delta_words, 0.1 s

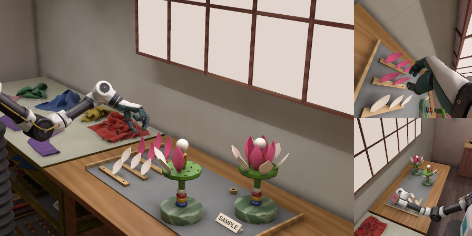R -152 756 2017, 32 88 -36, 92 -19 35, 23, tips 15 28 125, 24 65 125, 7 66 125, -10 41 66, -22 39 60. Base. Camera 915, 0 33 94, 100 -1 0

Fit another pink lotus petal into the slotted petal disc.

R left 7 down 17 away 37 tipnear 9 ccw 13 tipleft 3 open 1t500499500m500500500r500500500l500500500 B500500500
